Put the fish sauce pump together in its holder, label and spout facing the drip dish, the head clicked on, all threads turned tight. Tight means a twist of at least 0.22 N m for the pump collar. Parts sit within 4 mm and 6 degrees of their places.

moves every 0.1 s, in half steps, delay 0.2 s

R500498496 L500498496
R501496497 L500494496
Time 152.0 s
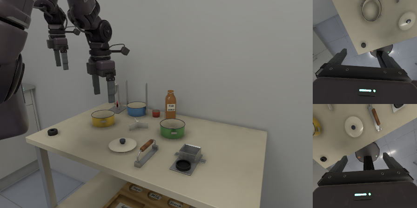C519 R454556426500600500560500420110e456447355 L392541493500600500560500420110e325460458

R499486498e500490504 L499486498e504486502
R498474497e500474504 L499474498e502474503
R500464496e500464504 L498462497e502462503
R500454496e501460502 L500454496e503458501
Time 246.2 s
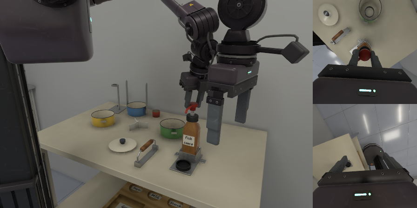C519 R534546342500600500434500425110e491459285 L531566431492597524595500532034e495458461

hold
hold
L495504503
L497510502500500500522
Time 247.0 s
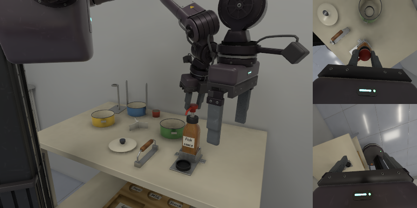C519 R534546342500600500434500425110e492459285 L532567431492597525595500532042e495459460

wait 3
L497500502
hold
hold
L498482497
L498462492
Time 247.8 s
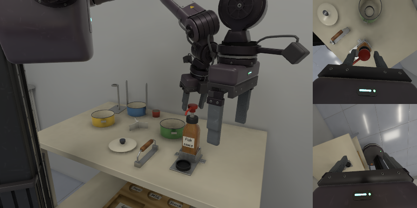C519 R534546342500600500434500425110e492459285 L532567431492597524595500532056e495459460

L492446493
L479440496
L458444503e484452521
L436452517e479446531
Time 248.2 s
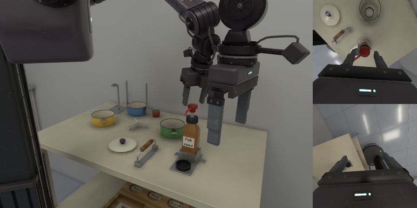C519 R534546342500600500434500425110e492459285 L532560429492597524595500532056e494455461

L425458523e476452539
L426464520e474456536
L442472515e476458519
L462480510e484472509
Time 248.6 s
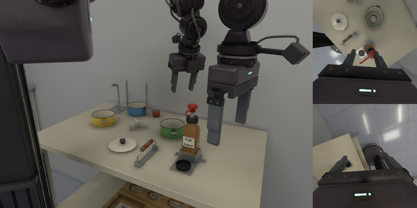C519 R534546342500600500434500425110e492459285 L520549432492597524595499532056e489444468

L480490505e493490504
hold
hold
hold
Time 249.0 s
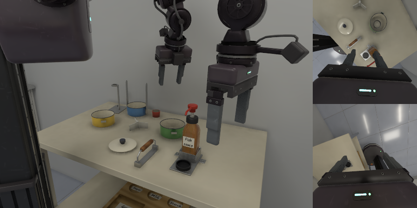C519 R534546342500600500434500425110e492459285 L511545434492597524595500532056e485437472

hold
hold
hold
L497500502
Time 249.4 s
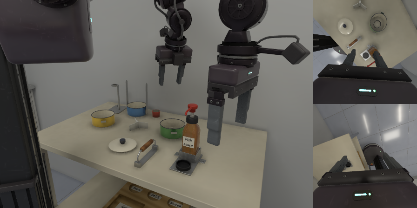C519 R534546342500600500434500425110e492459285 L511545434492597524595500532056e485437472

L497500502
hold
hold
hold
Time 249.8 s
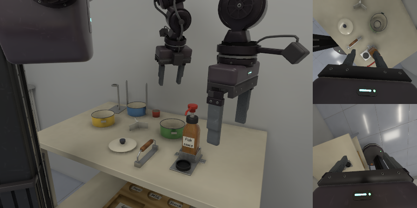C519 R534546342500600500434500425110e492459285 L511545434492597525595500532056e485437472

hold
hold
hold
hold
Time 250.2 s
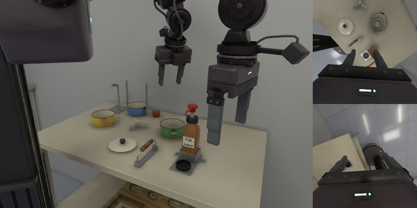C519 R534546342500600500434500425110e492459285 L511545434492597524595500532056e485437472

done
